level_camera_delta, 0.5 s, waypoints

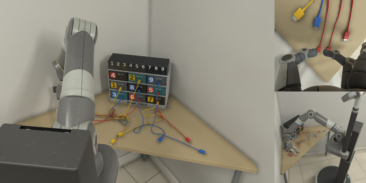R -378 912 1090, -5 100 -3, 6 -2 -100, 15, tips 0 -20 158, 30 125 157, 0 18 160, -30 125 157. Base. Camera 955, 0 59 81, 100 1 0

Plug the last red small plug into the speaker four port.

R499539499499500500500t500500500i500500500m500500500r500500499
